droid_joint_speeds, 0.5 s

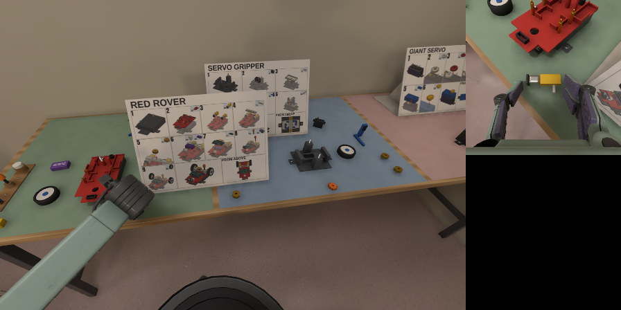R joints -101 81 94 139 138 89 -82, 605 270 27, 44 45 -78, 71 -70 0, 74. Torso joints 616. Base. Head -8 45. Camera 237 -11 568, 70 -10 -71, -14 -99 0

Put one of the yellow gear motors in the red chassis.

[0.26, 0.06, -0.34, -0.69, -1.15, 0.20, 0.46, 0.39, 0.000, 0.000, 0.000, 0.000, 0.00, 0.00]
